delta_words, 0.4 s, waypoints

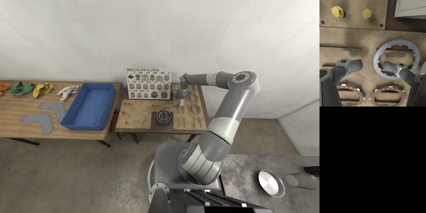R 198 853 617, 0 100 0, 2 0 100, 42, tips 0 -33 157, 30 125 157, 0 32 160, -30 125 157. Camera 874, 0 84 55, 100 0 0

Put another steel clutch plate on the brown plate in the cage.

R left 1 down 12 open 2t500499500m500501500r500501500
